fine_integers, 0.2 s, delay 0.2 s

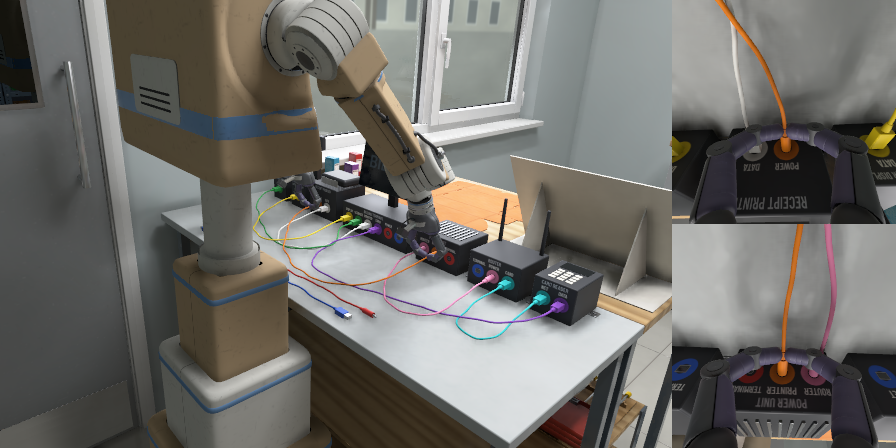R 477 -140 833, 28 0 -96, 0 100 0, 1, tips 0 -10 130, 0 8 131. L 475 333 834, 27 -1 -96, 1 100 0, 1, tips 0 10 130, 0 -8 131. Base. Camera -468 -875 1373, 61 70 -36, 76 -65 2
47712,-13968,83330,-59,28587,-43,141,0,-992,12996,0,809,13073,47476,33326,83424,85,28666,-75,148,0,1015,12998,0,-793,13060,0,0,0

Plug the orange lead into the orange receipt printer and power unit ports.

47135,-14011,84403,61,28602,-74,1186,0,-1523,12994,0,1524,13083,46902,33268,84510,-40,28685,-70,1169,0,1520,13012,0,-1503,13049,-29,-1,1
